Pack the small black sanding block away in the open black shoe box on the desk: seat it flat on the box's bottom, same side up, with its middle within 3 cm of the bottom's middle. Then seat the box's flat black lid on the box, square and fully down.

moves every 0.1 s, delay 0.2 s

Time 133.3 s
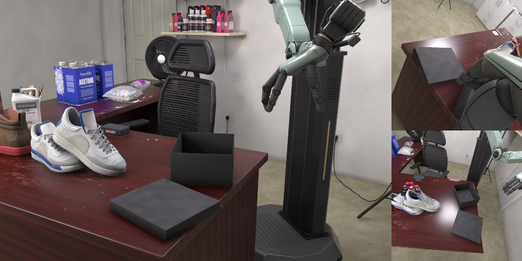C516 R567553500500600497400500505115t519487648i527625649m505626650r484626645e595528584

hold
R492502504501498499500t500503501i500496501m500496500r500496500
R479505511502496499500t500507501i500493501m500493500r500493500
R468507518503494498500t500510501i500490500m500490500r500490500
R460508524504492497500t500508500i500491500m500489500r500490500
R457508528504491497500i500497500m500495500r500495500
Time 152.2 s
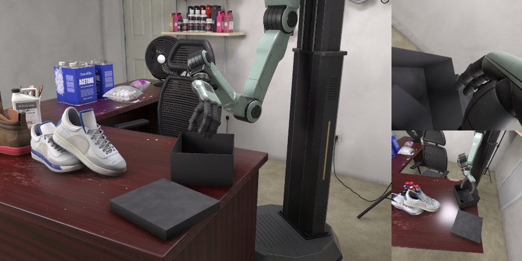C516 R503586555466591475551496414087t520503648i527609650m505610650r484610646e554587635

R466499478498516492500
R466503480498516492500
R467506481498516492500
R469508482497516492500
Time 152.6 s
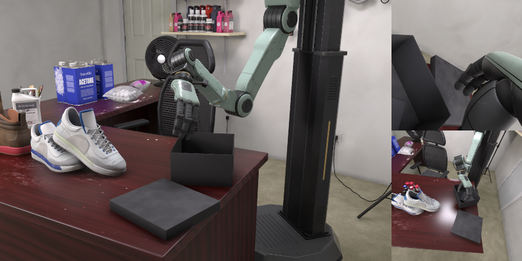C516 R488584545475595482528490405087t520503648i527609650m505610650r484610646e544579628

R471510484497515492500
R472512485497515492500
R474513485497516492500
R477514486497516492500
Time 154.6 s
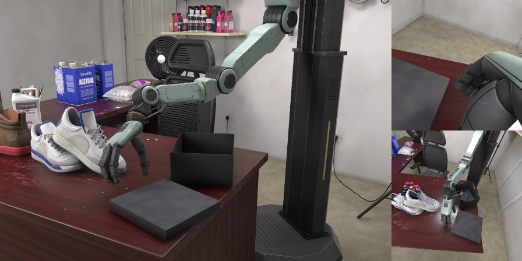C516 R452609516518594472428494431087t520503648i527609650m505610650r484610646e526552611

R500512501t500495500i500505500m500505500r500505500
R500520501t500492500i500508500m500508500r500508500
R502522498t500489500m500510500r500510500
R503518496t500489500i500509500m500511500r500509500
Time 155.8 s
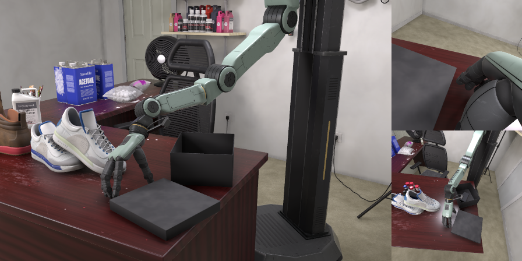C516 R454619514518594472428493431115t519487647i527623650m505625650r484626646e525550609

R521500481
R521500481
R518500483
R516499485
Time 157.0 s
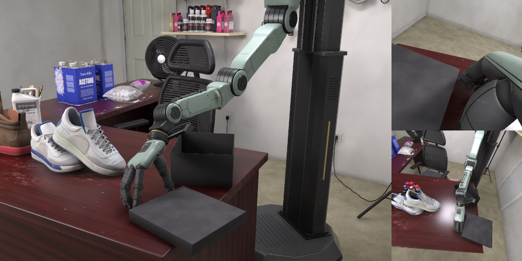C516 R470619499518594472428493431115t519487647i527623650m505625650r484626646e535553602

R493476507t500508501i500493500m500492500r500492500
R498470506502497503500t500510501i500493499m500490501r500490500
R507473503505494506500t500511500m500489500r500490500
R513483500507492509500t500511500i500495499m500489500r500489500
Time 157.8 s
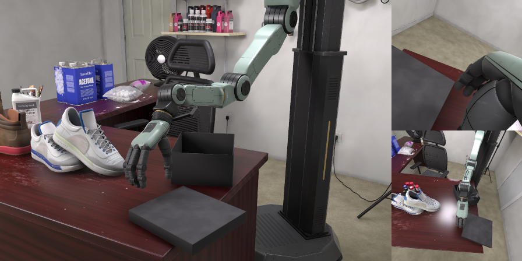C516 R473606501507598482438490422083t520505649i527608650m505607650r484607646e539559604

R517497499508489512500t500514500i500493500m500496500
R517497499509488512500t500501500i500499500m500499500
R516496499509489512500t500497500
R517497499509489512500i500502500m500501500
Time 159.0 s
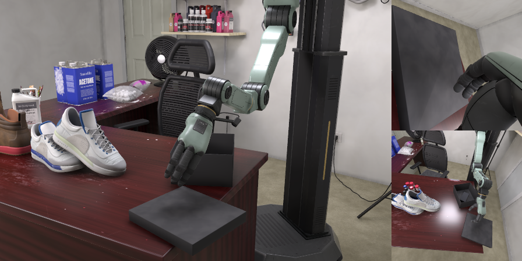C516 R492601502453588510489506401075t519509649i527604650m505603650r484605646e557567600

R516499501510489512500
R517499501509488511500
R516500501509488511500
R515501502509489511500
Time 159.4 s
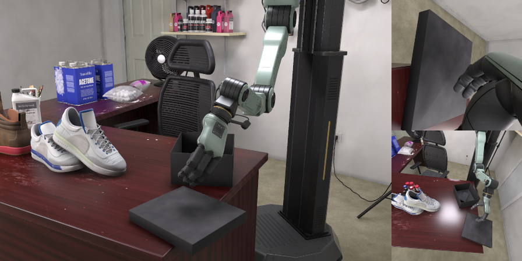C516 R499600502436576512505520402075t520509649i527604650m505603650r484605646e563569600

R515502502509489511500
R515502502510489511500
R516502502510489511500
R515503502509488512500
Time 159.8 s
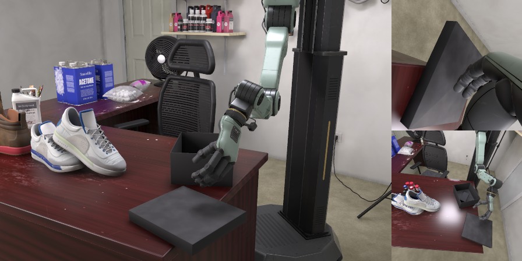C516 R505600502422562509518535408075t519509649i527604650m505603650r484605646e569573602

R515503502509488512500
R514503502509489511500
R514504502510489511500
R513505502510489511500
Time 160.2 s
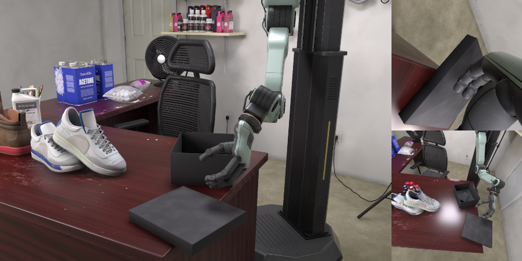C516 R512600503411546501526552418075t519509649i527604650m505603650r484605646e574576604

R513506502509489511500
R512506502509489512500
R512506501509489512500
R512507501510489511500
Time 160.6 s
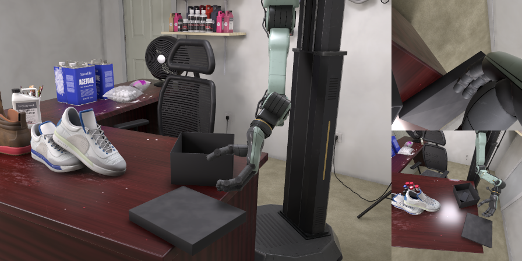C516 R517602503405531491529567432075t520509649i527604650m505603650r484605646e579580607

R511507501510488511500
R510508500509489512500
R510509499509489512500
R509510499509489511500
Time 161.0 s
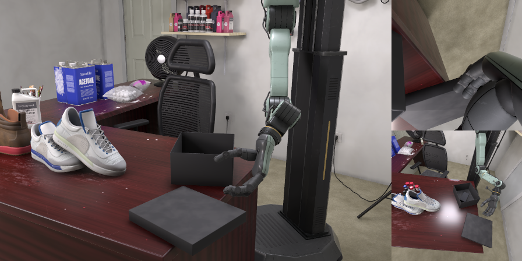C516 R522604503404516477526581448075t520509649i527604650m505603650r484605646e583583611

R508510499509489511500
R508510497509489512500
R507512496509489512500
R505513495509489512500
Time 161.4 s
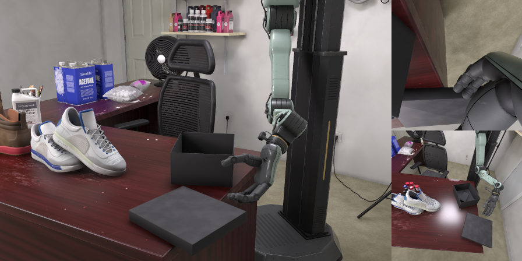C516 R526607502407505464519591462075t520509649i527604650m505603650r484605646e585585615

R504513494509489512500
R504514493509489512500
R503515492509489512500
R502516490509489512500
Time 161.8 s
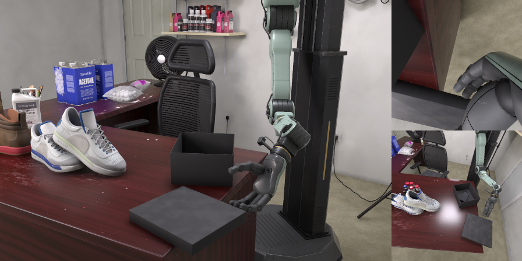C516 R529613499415493447504598480075t520509649i527604650m505603650r484605646e587586616

R500516489508490512500
R499513491507492510500
R500510493506494507500
R500506497503496503500
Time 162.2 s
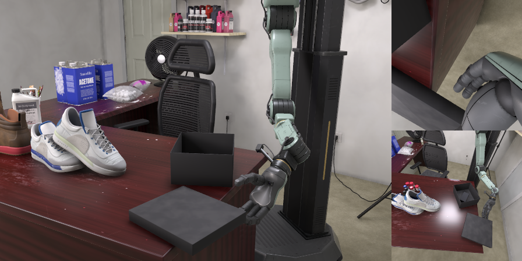C516 R531620494427486433488599492075t520509649i527604650m505603650r484605646e587585615

R500502499
hold
hold
R492499492t500502500m500498500r500499500
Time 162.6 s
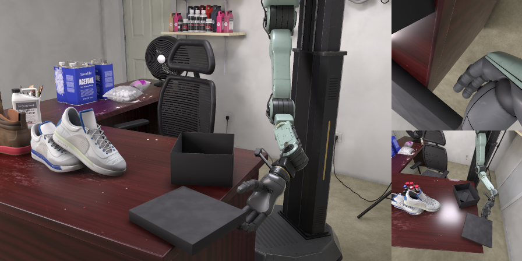C516 R531623492433484428481598496075t520509649i527604650m505603650r484605646e586585614

R484498484t500505500i500496500m500495500r500495500
R480498480
R480499480t500504500m500495500r500495500
R481499480t500504500i500496500m500495500r500495500
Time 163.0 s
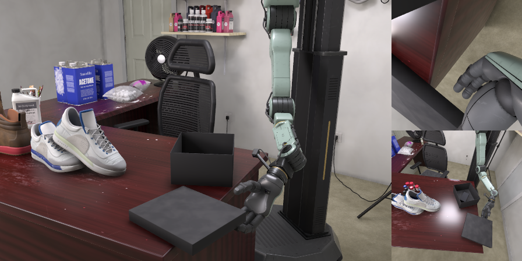C516 R527622488433484428481598496072t520511649i527603650m505601650r484603646e585582610

R482499482t500504500i500496500m500495500r500495500
R486500486i500496500m500495500r500495500
R490500489t500504500i500495500m500495500r500495500
R495499494t500504500i500495500m500495500r500495500
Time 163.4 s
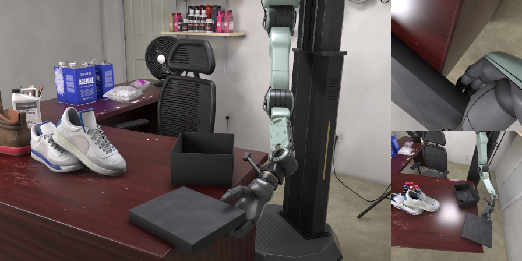C516 R519622479432484428481598496061t520516649i527597650m505595650r484596646e580572598

R499498498t500504500i500495500m500495500r500495500
R500499500t500504500i500494500m500495500r500494500
R500498500t500504500i500494500m500495500r500494500
R500498500t500504500i500494500m500495500r500494500
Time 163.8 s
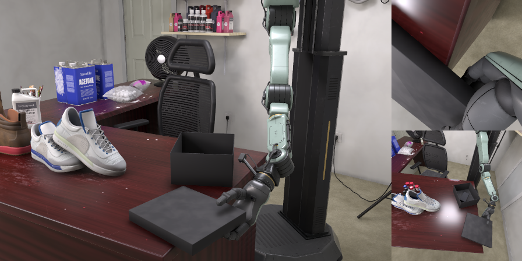C516 R516621476432484428482598496051t520520649i527592650m505589650r484590646e578567593

R500498500t500504500i500494500m500495500r500494500
R500498500t500505500i500494500m500495500r500494500
R500498500t500505500i500494500m500495500r500494500
R500498500t500505500i500494500m500495500r500494500
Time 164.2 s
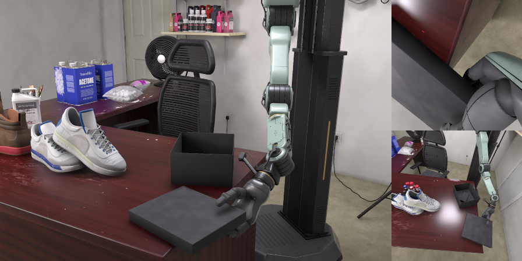C516 R516620476432485428482598496039t520525649i527584650m505583650r484583646e578567593

R500497500t499505500i500494500m500495500r500494500
Rt499505500i500493500m500495500r500494500
R500498501t500505500i500493500m500495500r500494500
R500498501t500506500i500493500m500495500r500494500
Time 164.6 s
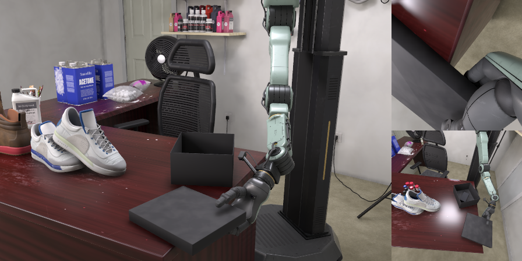C516 R516620476433485428482598496028t520530649i527578650m505577650r484576646e578568594

R500499500t500506500i500493500m500495500r500494500
Rt500506500i500493500m500495500r500494500
Rt500506500i500493499m500495500r500494499
Rt500506500m500495500
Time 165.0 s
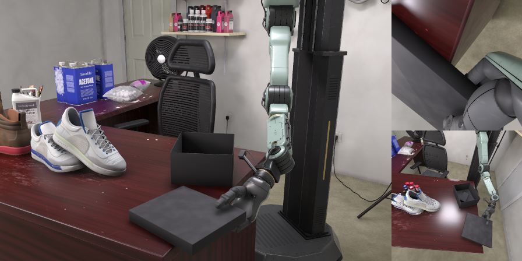C516 R516619476433485428482598496013t520537649i527569651m505570650r484568646e578568594

Rt500506500m500495500
Rt500506498i500495498m500499499r500497500
Rt501515494i500489496m500498498r500497500
Rt503524490i499483493m500496497
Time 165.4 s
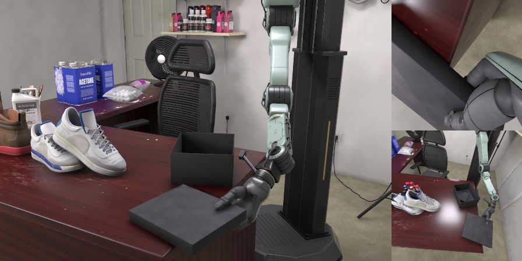C516 R516619476433485428482598496002t520543650i527564651m505564650r484562645e578568594

Rt503525490i499482493m500495497r500498500
R500498500t503525490m500495497r501496498
R500490500i499482493
R500481501m501496499r501496498
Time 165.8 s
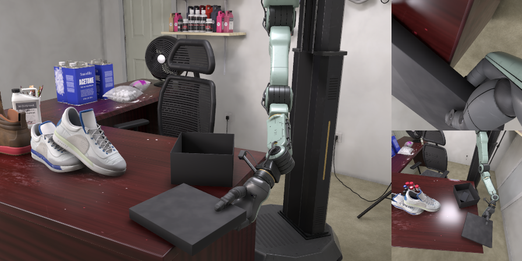C516 R516619476432485428482598496000t520545648i527563650m505563648r484560646e578568594

R500472501r500498499
R500465500
R500462500
R500465500
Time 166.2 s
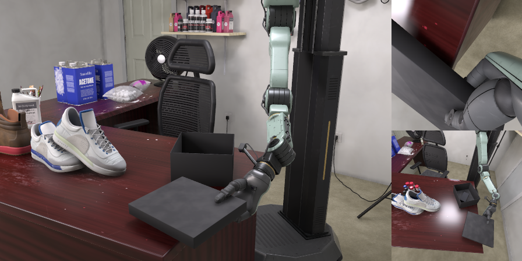C516 R516611476433485428482598496000t520544648i527563651m506561648r484559645e579572598

R500479500
hold
hold
R500500500
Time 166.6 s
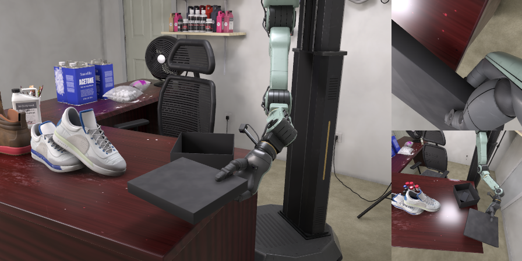C516 R516598476433485428482598497000t520544649i527562651m506561648r484559645e579573600

R500497500
R500485500
R500472502500501501500
R504467511499505502500
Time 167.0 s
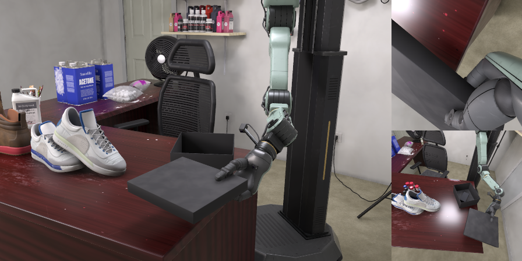C516 R516598476433485428482598496000t520544649i527563651m506561648r484559645e579573600

R509468521498509502500
R513476531497514503500
R515484537496517504500
R516491540495518505500
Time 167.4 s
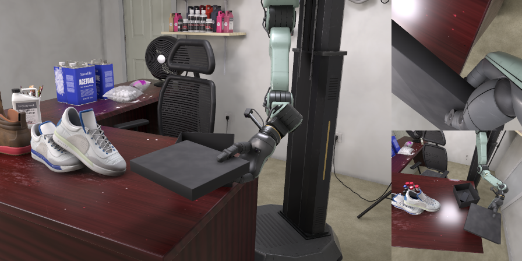C516 R517586480429484431481598497000t520544649i527563651m506561648r484559645e581575601

R516494539495518505500
R516496540496518505500
R516497540496518505500
R515499540495519504500
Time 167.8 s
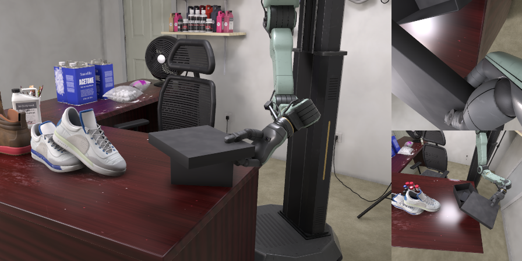C516 R524579499415476453474597497000t520544649i527563651m506561648r484559645e588580606

R515501539495519504500
R515503539496518505500
R515504539496518505500
R514506538496518504500
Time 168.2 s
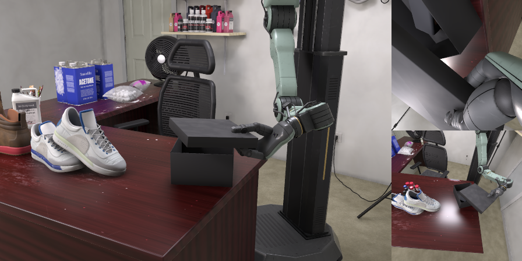C516 R531578518408468479468595499000t520544649i527562651m506561648r484559645e593582610

R513509536496517504500
R511509530497514504500
R508508523498511503500
R504505513498507501500
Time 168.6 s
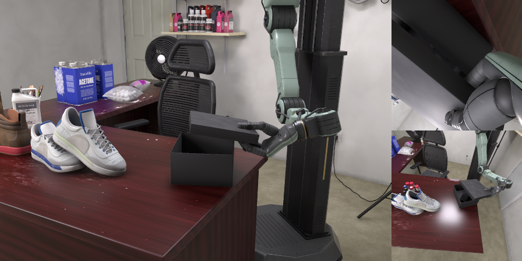C516 R537581535407462504462593502000t520544649i527562651m506561648r484559645e595584612

hold
hold
hold
R502508501
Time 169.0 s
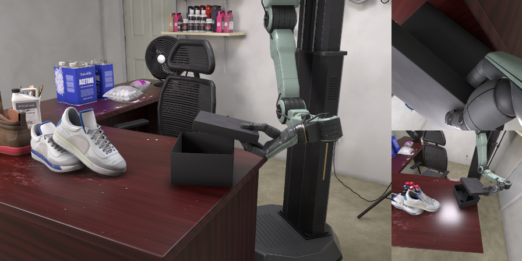C516 R539583542409461514461592504000t520544649i527562651m506561648r484559645e596584613

R503516502501499501500t502526490i499482492m500498499r501497499
R502517502
R501514500
R500511498
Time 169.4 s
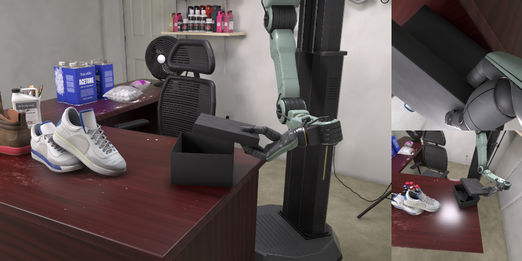C516 R540587542409460514460592504000t520544649i528562651m506561648r484559645e596584613

R500508496
R499507495
R499507496
R499509497502500499500
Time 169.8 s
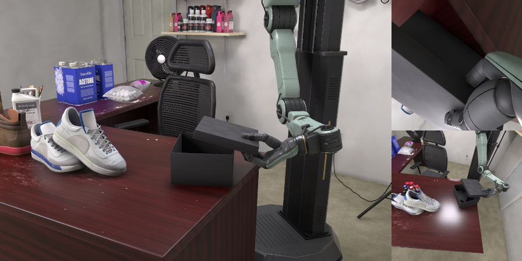C516 R540591542410459514460591504000t521544649i530561650m506562649r484560646e596584613

R499510497504501499500
R499510498504501499500
R499511498504501499500
R499511499505501499500
